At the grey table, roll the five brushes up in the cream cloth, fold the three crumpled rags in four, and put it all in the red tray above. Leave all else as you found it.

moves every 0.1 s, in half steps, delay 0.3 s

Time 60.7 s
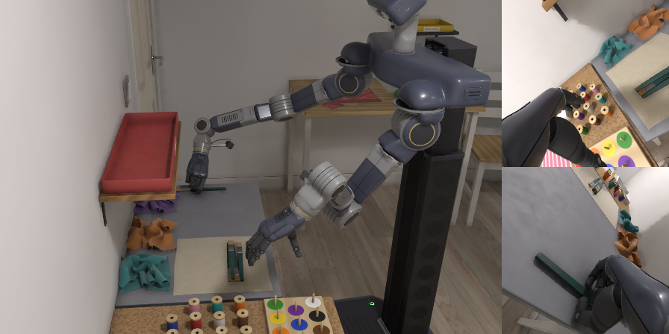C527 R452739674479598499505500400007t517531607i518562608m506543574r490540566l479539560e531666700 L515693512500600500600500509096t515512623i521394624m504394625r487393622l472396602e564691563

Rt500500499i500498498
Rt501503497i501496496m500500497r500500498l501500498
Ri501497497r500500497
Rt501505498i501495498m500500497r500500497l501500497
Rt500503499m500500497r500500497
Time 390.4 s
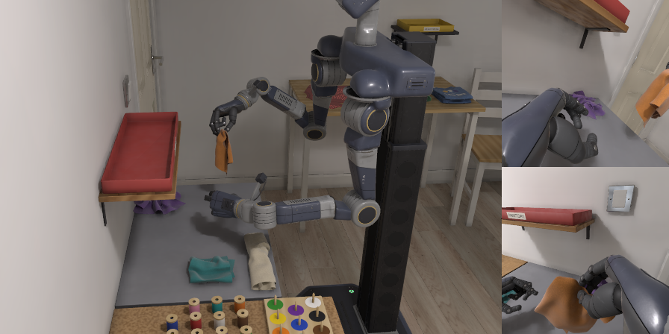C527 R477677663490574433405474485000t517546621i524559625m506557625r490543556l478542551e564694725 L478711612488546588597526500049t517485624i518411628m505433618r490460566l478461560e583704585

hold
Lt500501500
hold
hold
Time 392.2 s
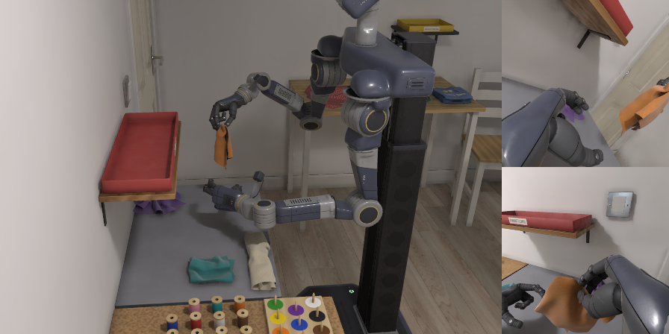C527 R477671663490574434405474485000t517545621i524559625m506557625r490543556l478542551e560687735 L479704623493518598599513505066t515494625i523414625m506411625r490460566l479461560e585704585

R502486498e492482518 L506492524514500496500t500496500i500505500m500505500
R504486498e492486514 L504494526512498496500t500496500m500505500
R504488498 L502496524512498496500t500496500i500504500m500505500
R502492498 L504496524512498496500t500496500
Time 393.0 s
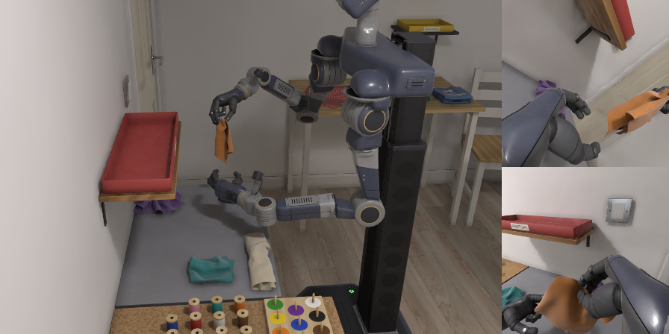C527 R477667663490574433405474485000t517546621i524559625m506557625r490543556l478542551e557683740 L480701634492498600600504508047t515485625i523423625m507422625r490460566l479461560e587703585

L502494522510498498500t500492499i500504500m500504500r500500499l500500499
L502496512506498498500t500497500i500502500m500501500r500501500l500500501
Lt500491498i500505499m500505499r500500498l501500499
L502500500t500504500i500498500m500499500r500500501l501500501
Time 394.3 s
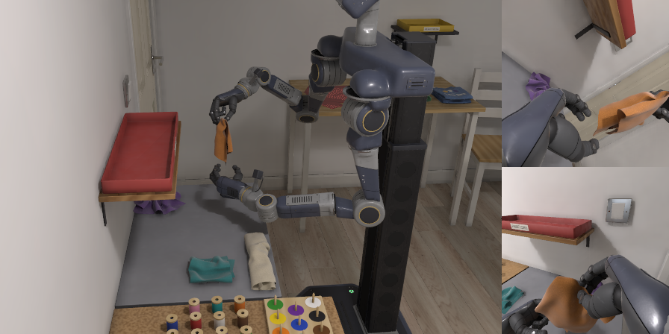C527 R477667663490574433405474485000t517546621i524559625m506557625r490543556l478542551e558683740 L481699641491488599600500509038t515480625i523427625m506426626r490460566l479461560e588703585

hold
hold
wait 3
L500498508
L500496518m500501500
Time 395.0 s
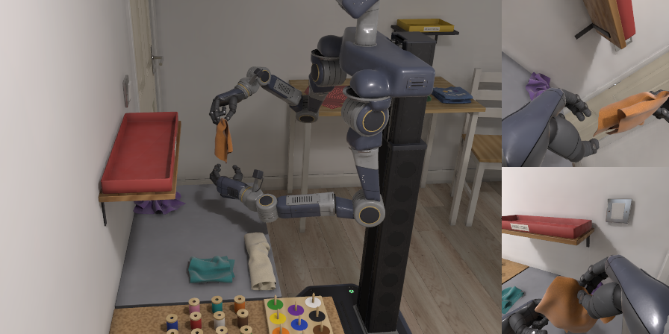C527 R477667663490574433405474485000t517546621i524559625m506557625r490543556l478542551e557682740 L481699641491488599600500509038t515480625i523427625m506426626r490460566l479461560e588703585

L502496522
L502496522t500499500i500501500
L502496522
L502496520
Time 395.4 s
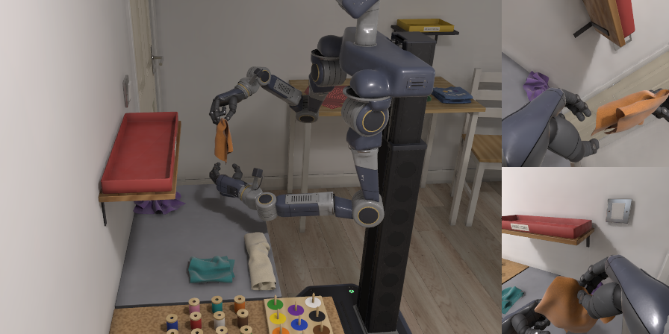C527 R477667663490574433405474485000t517545621i524559625m506557625r490543556l478542551e557682740 L480699644491488599600500509038t515480625i523427625m506427625r490460566l479461560e588703584

L500496520
L500496520
L502496512
hold
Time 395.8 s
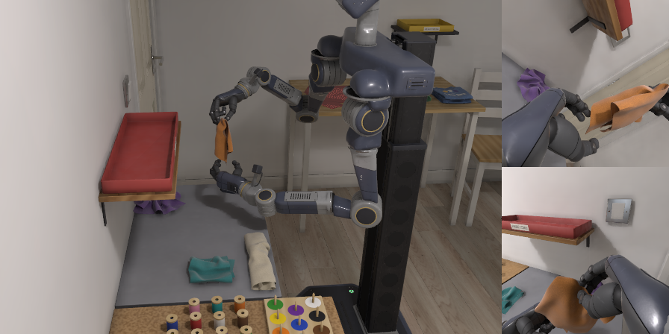C527 R477667663490574433405474485000t517545621i524559625m506557625r490543556l478542551e557682740 L480698648491488599600500509036t515479625i523428625m506427625r490460566l479461560e587704584

hold
Lt500497500i500502500m500503500
Lt500493499m500503499
Lt500498500m500502500
hold
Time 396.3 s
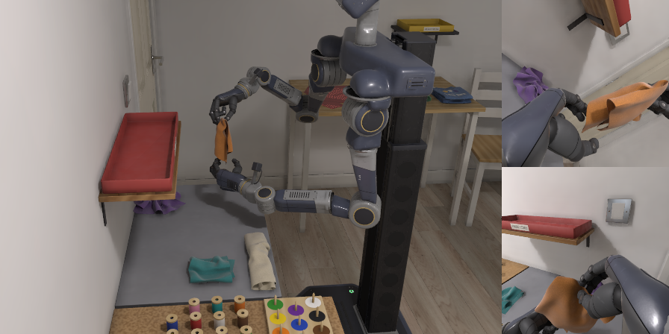C527 R477667663490574433405474485000t517545621i524559625m506557625r490543556l478542551e557682740 L480698651491488599600500509036t515479625i523428625m506427625r490460566l479461560e586704583

Lt500499500i500503500m500502500
Lt500494499i500502500
Lt500499500i500502500m500502500
Lt500494499i500502500m500503499r500500499l500500499
Lt500499500m500503500r500499500l501500500
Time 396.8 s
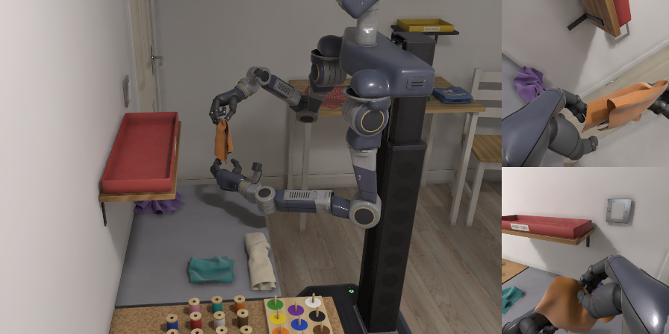C527 R477667663490574433405474485000t517545621i524559625m506557625r490543556l478542551e557682740 L480698651491488599600500509030t515475625i523430625m506430625r490460566l479461560e586704583

Lt500496499m500502499l501500500
Lt501489497i500506499m500506499r500500498l500500498
Lt500499500i500501500m500501500r500501500l499500500
Lt500495499i500503499m500503499r500500498l500500499
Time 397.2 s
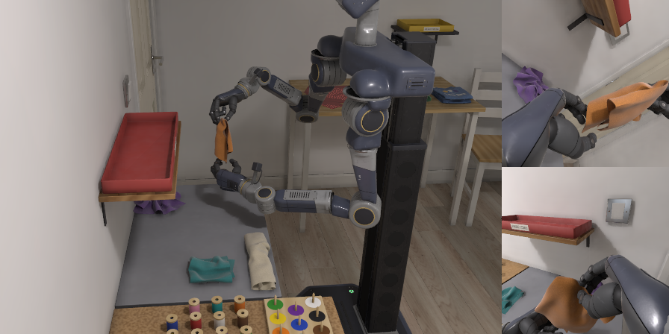C527 R477667663490574433405474485000t517545621i524559625m506557625r490543556l478542551e557682740 L480698651491488599600500509021t515470624i523433625m506434625r490460565l479461559e586704583

Lt499505502i500499501m500499501r500500501l500500501
Lt500495498i500504499m500503499r500499500l501500500
Lt499504501i500501500m500500501r500500502l500500501
Lt500498500m500501500r500500501
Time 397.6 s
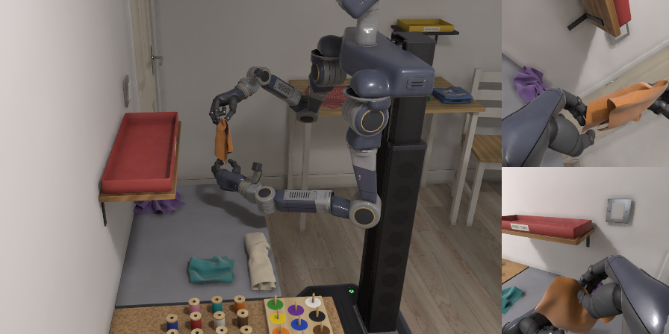C527 R477667663490574433405474485000t517545621i524559625m506557625r490543556l478542551e557682740 L480698651491488599600500509012t516465623i523437624m506438624r490460564l479461558e586704583

Lt501491498i500504499m500504499r500500498l500500498
Lt500502501i500498501m500500501r499500500l501500500
Lt500494498i500503499m500504499r500500499l500500499
Lt499506502i500500501m500499501r500500502l500500502
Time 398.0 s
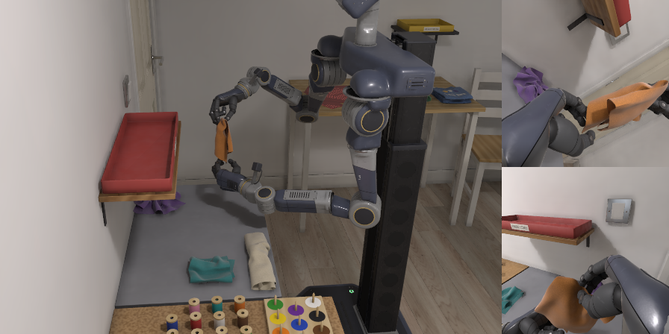C527 R477667663490574433405474485000t517545621i524559625m506557625r490543556l478542551e557682740 L480698651491488599600500509012t515465623i523438625m506438624r490460566l478461559e586704583

Lt500498500i500501500m500502500r500500501l500500501
Lt501491497i499504499m499504498r500500498l500499498
Lt500502500i500499500m500499500r500500501l501500500
Lt500496499i500503499m500502499r500500499l501500500
Lt501488496i499507498m500506498r500499498l500500498
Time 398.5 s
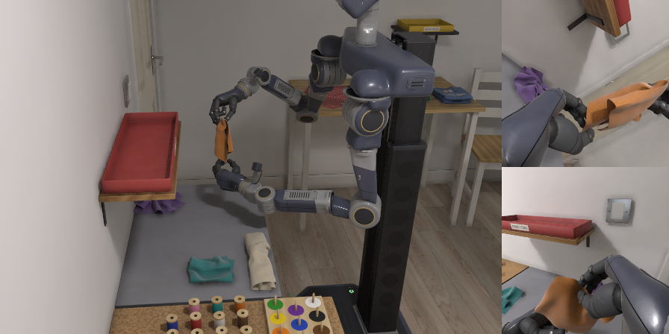C527 R477667663490574433405474485000t517545621i524559625m506557625r490543556l478542551e557682740 L480698651491488599600500509006t515462623i523440625m506441625r490460566l479461559e586704583

Lt503479491i498511496m499511495r500500497l500500497
Lt500508502i501496501m500498502r500500502l500500502
Lt500498500i500501500m500500501r500500502l500500502
Lt501489496i500505498m500504498r500499499l500500499
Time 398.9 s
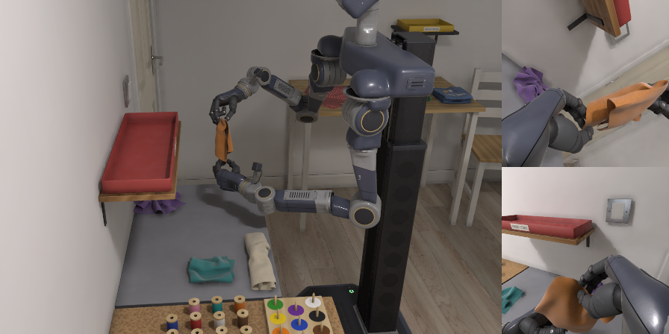C527 R477667663490574433405474485000t517545621i524559625m506557625r490543556l478542551e557682740 L480698651491488599600500509000t515458622i523443624m506444623r490460564l479461558e586704583

Lt502481492i499510497m500508496r500500497
Lt503479490i498511496m499510495r500500497l501499497
Lr500500497l501499498
Lt503479490r500500497l501499498
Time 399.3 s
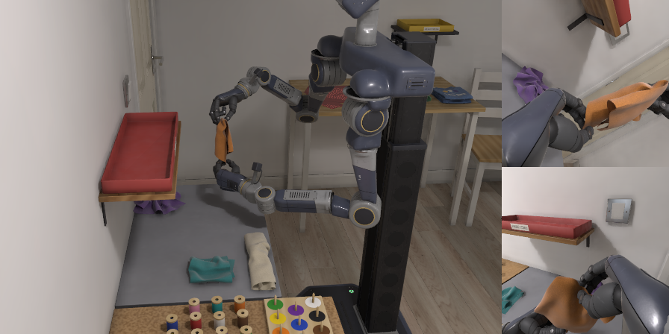C527 R477667663490574433405474485000t517546621i524559625m506557625r490543556l478542551e557682740 L480698651491488599600500509000t515458622i523442624m506444624r490459564l478461558e586704583

Li498512496r500500497l500500498
Lr500500497l500500498
Lt503479490m500509496l500500498
Lt503478490r499499498l500499498
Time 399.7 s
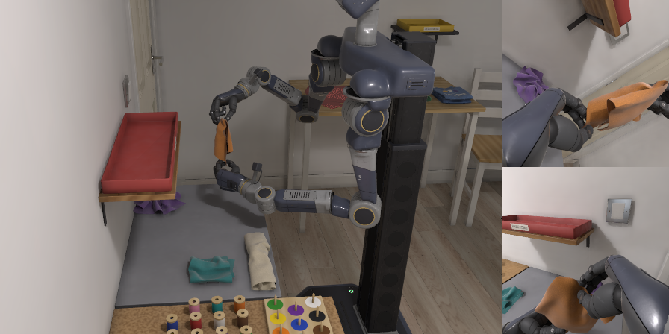C527 R477667663490574433405474485000t517545621i524559625m506557625r490543556l478542551e557682740 L480698651491488599600500509000t515457622i523442625m505446623r490459560l479460554e586704583

Li498513495
Lm500510495
Lr500499499
Lt503478489
Lr500499499
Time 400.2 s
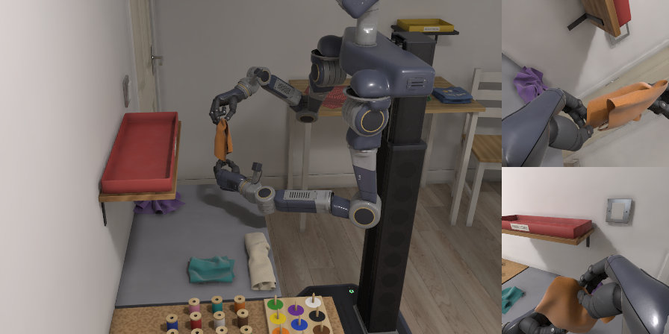C527 R477667663490574433405474485000t517546621i524559625m506557625r490543556l478542551e557682740 L480698651491488599600500509000t515457623i523442625m506446624r490458556l478459551e586704583

R502500498 L502498498r500499499
R502506500 L502490490490500502500
R502510500 L502482482480500504500
R502512502 L502480478476498504500
R502512502 L504480480474498504500
R502512500 L502478480474500504500
R502512500 L502478480474500504500
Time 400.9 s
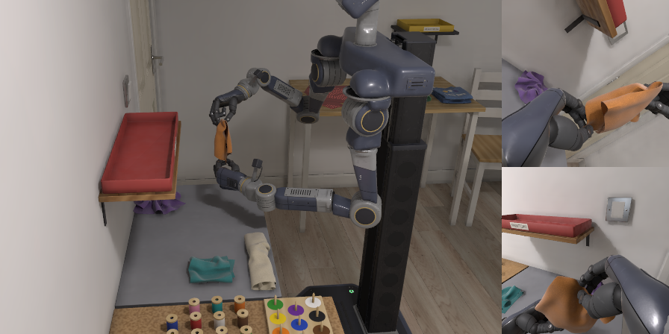C527 R477668663490574433405474485000t517546621i524559625m506557625r490543556l478542551e559684739 L480696648491498600600502509000t515457623i523442625m506447624r490457556l478459551e587703584

R502514502 L502478480474498504500
R502512500 L502478480474498504500
R502510500500500498500 L502474482472498506500
R502512500 L502470482470498506500
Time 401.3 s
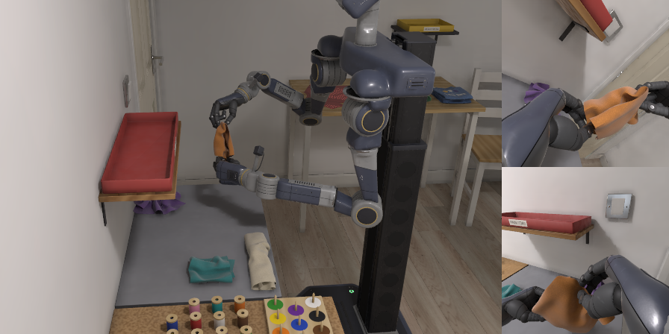C527 R477672664490574433405474485000t517546621i524559625m506557625r490543556l478542551e562685737 L480692644490517598599507509000t515457622i523442625m506447624r490457556l478459551e587704584

R502512498498498496500 L502468484470500506500
R502510496498498496500 L500466484470498506500
R502510496498500496500 L500466486470498506500
R502510498 L500468486470498506500
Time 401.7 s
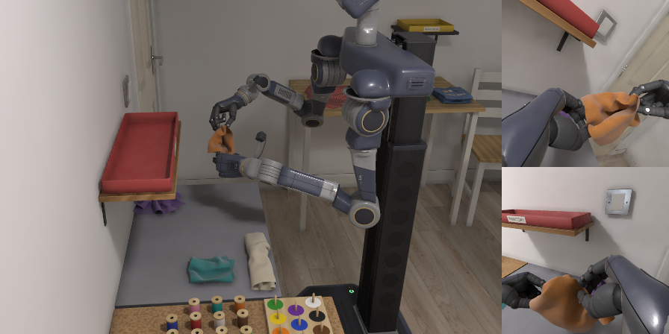C527 R477675664491574433404475485000t517546621i524559625m506557625r490543556l478542551e563686737 L480687640487538592599512509000t516456622i523441625m506447624r490457556l478459551e583704583

R502508500498500498500 L500470484472498506500
R502508500t500514494 L500474486476498504500
R502504498500500498500t500509497i498491498m500493497r500499502l500499501 L500482492484498504500
R502500498500500498500t498496501i499498499m500500499r500499503l501499503 L502488496490500502500
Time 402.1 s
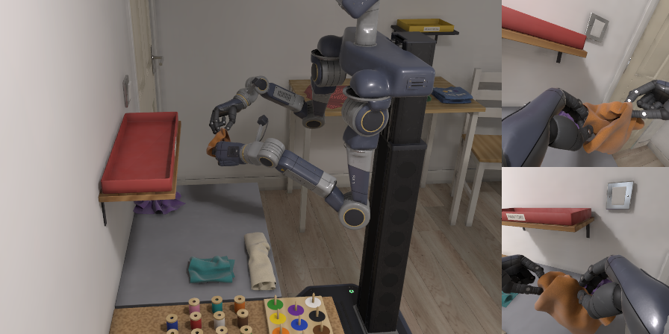C527 R477677664494573432404477485000t517545621i524559625m506557625r490543556l478542551e563687736 L480682637484555582598517507000t516456622i523441625m506447624r490457556l478459551e576704581

R504498500t498487503i500503500m501505500r500498508l501497506
R504498502t498486503r500498507l501498507
R504498502t498483502i500508501m501510501
R504498502t499492501i500504501m500505501r500500502l500500502 L502498498498500502500
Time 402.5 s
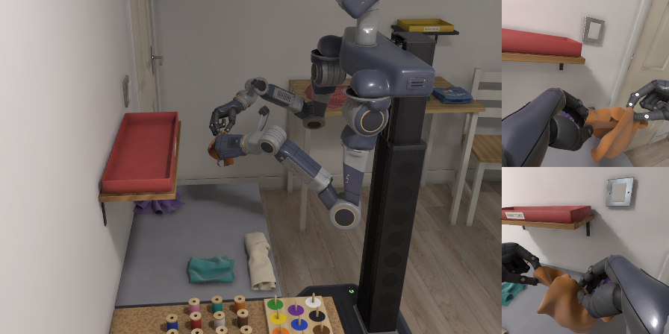C527 R477678664495573431403479485000t517544621i524559625m506557625r490542558l478541552e564687735 L479678635482565574598521506000t516456622i523441625m506447624r490457556l478459551e570703580

R504500502t500492500i500507500m500507500r500500502l500500501 L502496496
R502502504t500498500i500503500m500503500 L502492496496498502500
R502508506498500498500t500496500i500505500m500504500 L500484492490498502500
R502514508496500498500m500503500 L500478490486498504500
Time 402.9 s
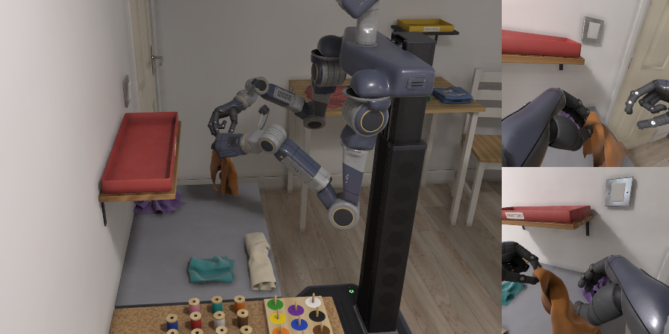C527 R477678664495573431403479485024t515526624i524566626m507566625r490541565l479539559e564687736 L479678634482566573598521505000t516456622i522441625m506447624r490457556l478459551e569703580

R502520510496500498500i500503500 L500474486482496506500e462492488
R502522512496500498500t500498500i500503500m500503500 L500470486480496506500
R502522512496500498500i500502500 L500470484480496506500
R502522512494500500500t500498500i500502500 L500470486480496506500
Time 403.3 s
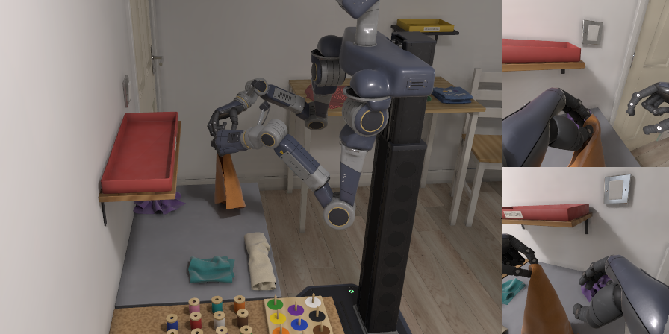C527 R477680666496572430403480485033t515523624i524571626m507571625r490540566l479539560e566688735 L479675633480570568597523505000t516456622i522441625m506447624r490457556l478459551e566703579

R502524512494500500500 L500470486480496506500
R502522512496500498500t501498500i500502500m500502500 L500470486480496506500
R502522512496500498500i500501500 L500470486478496506500
R502524512496500498500t500498500i500502500 L500470486478496506500
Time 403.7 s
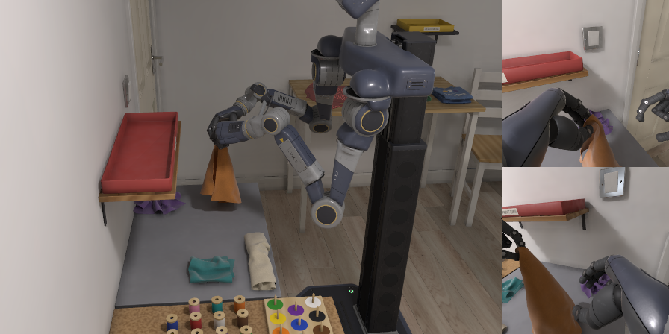C527 R477685669496568427403480486038t514521624i524574626m507573625r490540566l479539560e572691730 L478668629474580555596529504000t516456622i522441625m506447624r490457556l478459551e553699577

R502524512496500498500t500498500i500501500 L500470486480496506500
R502522512496500498500t500498500i500502500m500502500 L500470486480494506500
R502522512496500498500t500498500 L500470486480494506500
R502522512496500498500 L500472486480496506500
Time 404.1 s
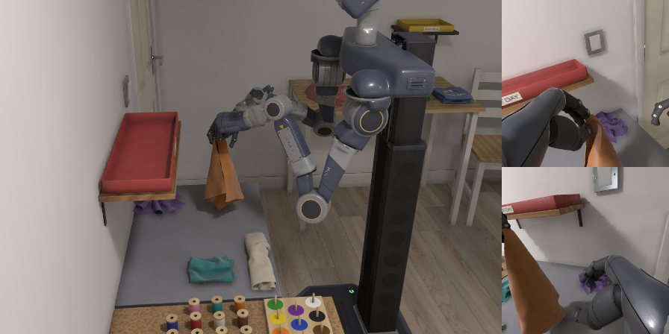C527 R477691672497566425403481487042t515519624i524575626m507575625r490540566l479539560e575692728 L478662626469586540594533502000t516456622i522441625m506447624r490457556l478459551e543695576

R504512506 L502482490
L502494496
R502498498500500500500
hold
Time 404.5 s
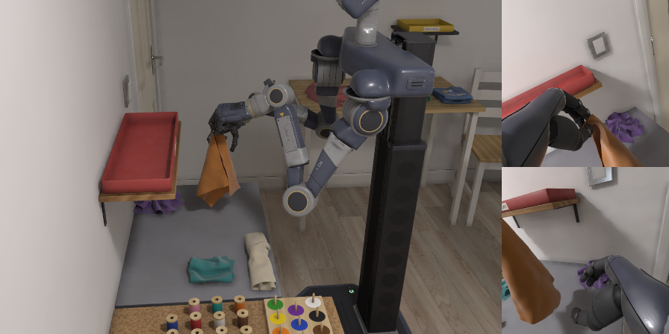C527 R477695674498564423402482487045t515517624i524577626m507577625r490540566l479539560e576693726 L477657623464589527593537501000t516456622i522441625m506447623r490457556l478459551e536690576

hold
hold
hold
L502500500
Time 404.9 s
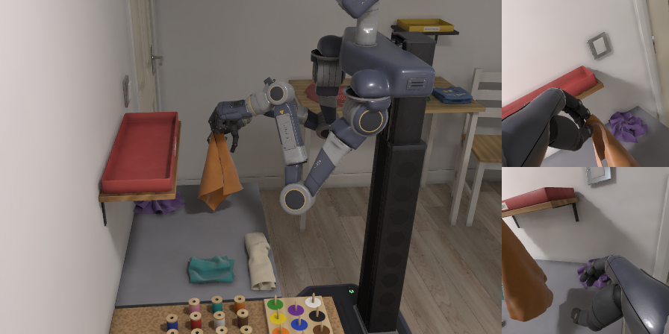C527 R477696674498563423402482488045t515517624i524577626m507577625r490540566l479539560e576693726 L477656622464590526593537500000t516456622i522441625m506447623r490457556l478459551e535690576

hold
hold
hold
hold
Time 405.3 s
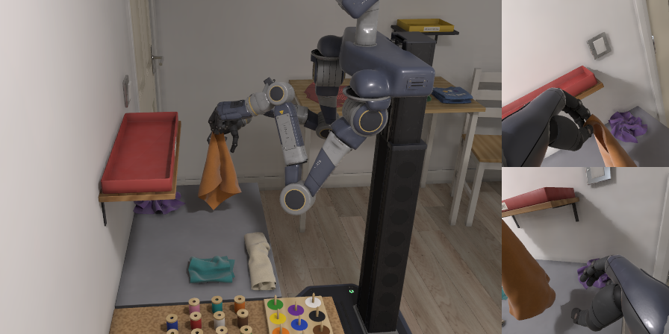C527 R477696674498563423402482488045t515517624i524577626m507577625r490540566l479539560e576693726 L477657622464590526593537500000t516456622i522441625m506447623r490457556l478459551e535690576

hold
hold
hold
hold
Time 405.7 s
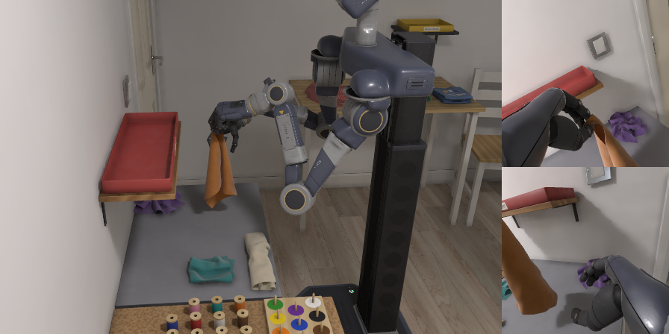C527 R477696674498563423402482488045t515517624i524577626m507577625r490540566l479539560e576693726 L477657622464590526593537500000t516456622i522441625m506447623r490457556l478459551e535690576

hold
hold
hold
hold
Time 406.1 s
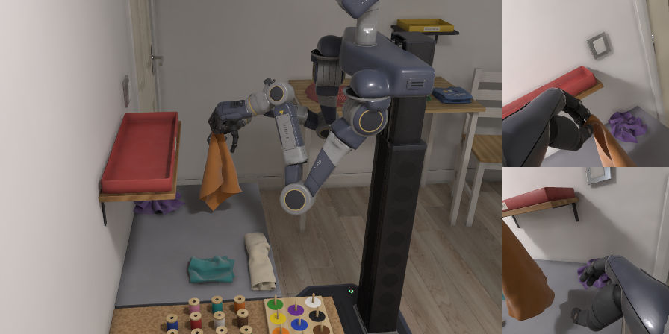C527 R477696674498563423402482488045t515517624i524577626m507577625r490540566l479539560e576693726 L477657622464590526593537500000t516456622i522441625m506447623r490457556l478459551e535690576

hold
hold
hold
hold
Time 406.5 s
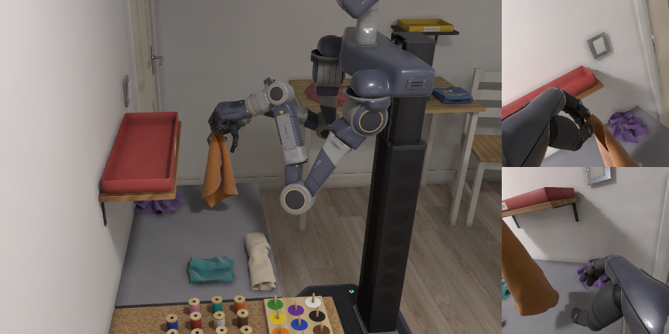C527 R477696674498563423402482488045t515517624i524577626m507577625r490540566l479539560e576693726 L477657622464590526593537500000t516456622i522441625m506447623r490457556l478459551e535690576

hold
hold
hold
hold
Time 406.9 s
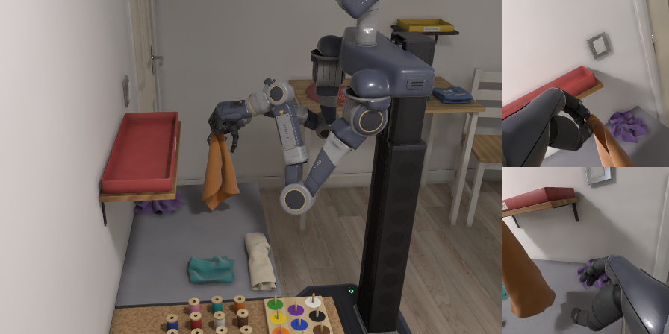C527 R477696674498563423402482488045t515517624i524577626m507577625r490540566l479539560e576693726 L477657622464590526593537500000t516456622i522441625m506447623r490457556l478459551e535690576

hold
hold
hold
hold
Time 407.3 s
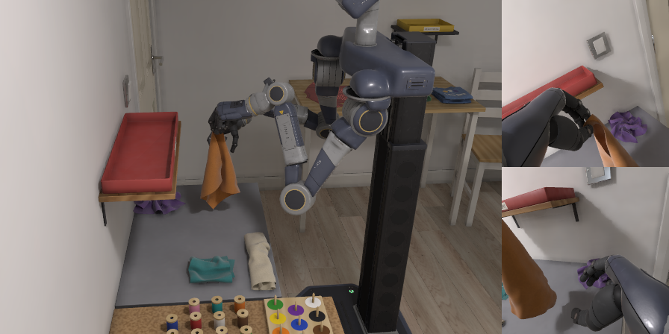C527 R477696674498563423402482488045t515517624i524577626m507577625r490540566l479539560e576693726 L477657622464590526593537500000t516456622i522441625m506447623r490457556l478459551e535690576

hold
hold
hold
hold
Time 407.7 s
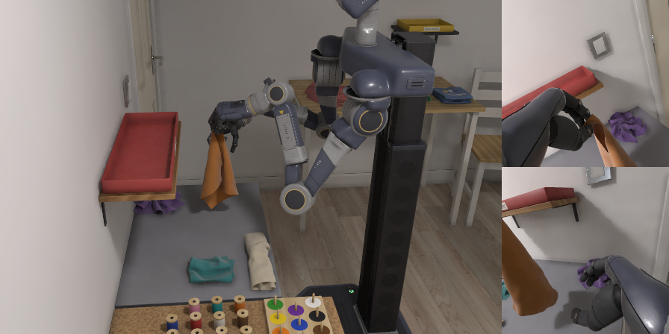C527 R477696674498563423402482488045t515517624i524577626m507577625r490540566l479539560e576693726 L477657622464590526593537500000t516456622i522441625m506447623r490457556l478459551e535690576

hold
hold
hold
hold
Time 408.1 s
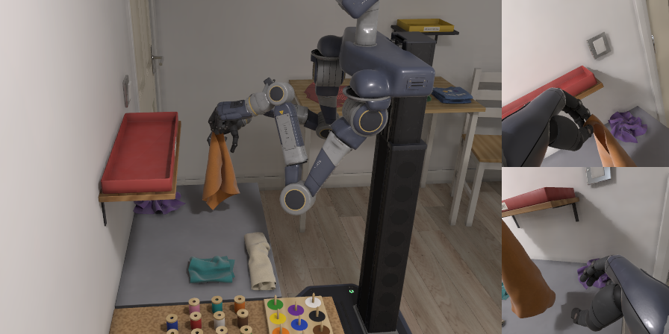C527 R477696674498563423402482488045t515517624i524577626m507577625r490540566l479539560e576693726 L477657622464590526593537500000t516456622i522441625m506447623r490457556l478459551e535690576

hold
hold
hold
hold
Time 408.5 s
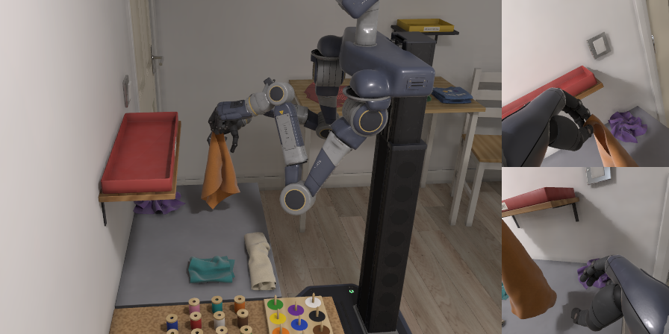C527 R477696674498563423402482488045t515517624i524577626m507577625r490540566l479539560e576693726 L477657622464590526593537500000t516456622i522441625m506447623r490457556l478459551e535690576

hold
hold
hold
hold
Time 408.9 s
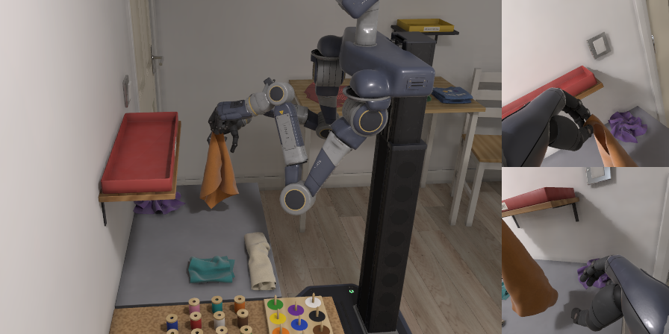C527 R477696674498563423402482488045t515517624i524577626m507577625r490540566l479539560e576693726 L477657622464590526593537500000t516456622i522441625m506447623r490457556l478459551e535690576

hold
hold
hold
hold
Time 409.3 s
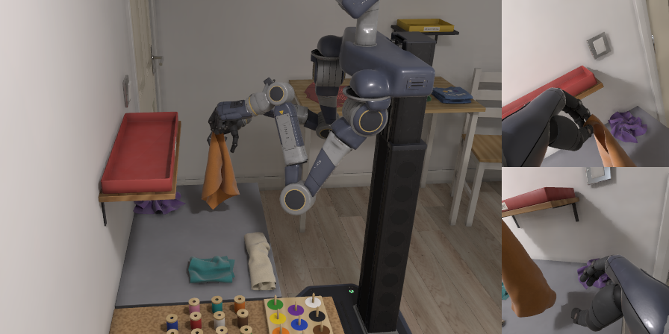C527 R477696674498563423402482488045t515517624i524577626m507577625r490540566l479539560e576693726 L477657622464590526593537500000t516456622i522441625m506447623r490457556l478459551e535690576

hold
hold
hold
hold
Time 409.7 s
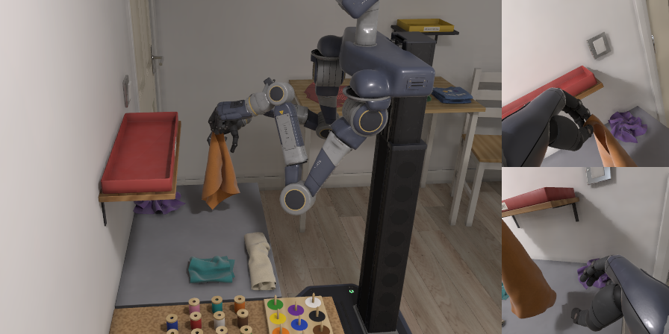C527 R477696674498563423402482488045t515517624i524577626m507577625r490540566l479539560e576693726 L477657622464590526593537500000t516456622i522441625m506447623r490457556l478459551e535690576

hold
hold
hold
hold
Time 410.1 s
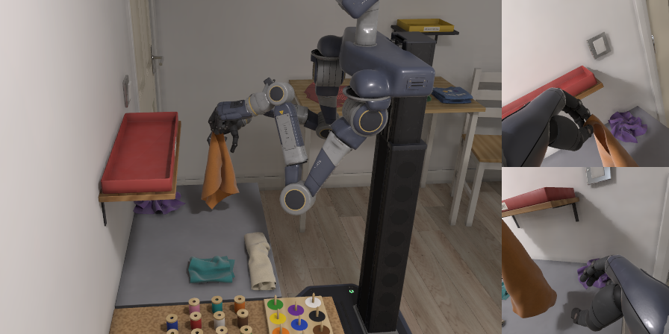C527 R477696674498563423402482488045t515517624i524577626m507577625r490540566l479539560e576693726 L477657622464590526593537500000t516456622i522441625m506447623r490457556l478459551e535690576

hold
hold
hold
hold
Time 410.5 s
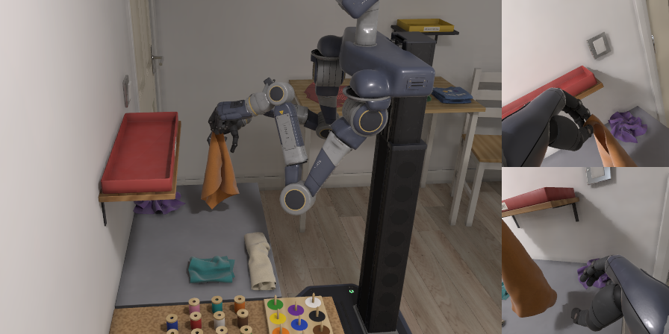C527 R477696674498563423402482488045t515517624i524577626m507577625r490540566l479539560e576693726 L477657622464590526593537500000t516456622i522441625m506447623r490457556l478459551e535690576

hold
L502496498486508502500
L500494500474516504500
L498494500472518504500
L498496500472518502500
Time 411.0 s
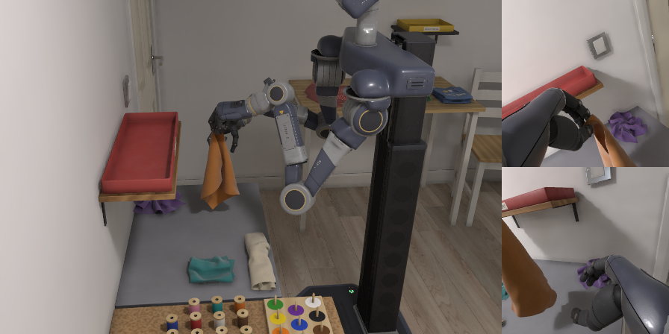C527 R477696674498563423402482488045t515517624i524577626m507577625r490540566l479539560e576693726 L477657622464590526593537500000t516456622i522441625m506447623r490457556l478459551e535690576

L500494500472520502500
L500494500474520504500
L500494500474520504500
L500494500472518504500e478476484
